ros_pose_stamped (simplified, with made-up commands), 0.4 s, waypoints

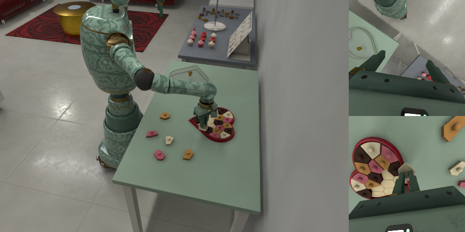R 448 -554 950, -2 0 -100, -92 -40 2, 13. L 334 299 1220, 0 0 -100, 0 100 0, 110. Base. Camera 149 -1448 1842, 12 73 -67, 99 -16 1
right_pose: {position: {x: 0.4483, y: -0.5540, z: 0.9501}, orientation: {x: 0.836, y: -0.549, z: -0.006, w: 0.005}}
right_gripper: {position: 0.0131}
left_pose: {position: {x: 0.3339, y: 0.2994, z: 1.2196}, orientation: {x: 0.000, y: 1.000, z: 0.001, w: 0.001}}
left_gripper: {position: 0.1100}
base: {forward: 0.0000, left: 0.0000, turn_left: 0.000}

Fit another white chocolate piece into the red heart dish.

right_pose: {position: {x: 0.5090, y: -0.5077, z: 0.9389}, orientation: {x: 0.814, y: -0.581, z: -0.002, w: 0.004}}
right_gripper: {position: 0.0000}
left_pose: {position: {x: 0.3341, y: 0.2996, z: 1.2196}, orientation: {x: 0.000, y: 1.000, z: 0.001, w: 0.001}}
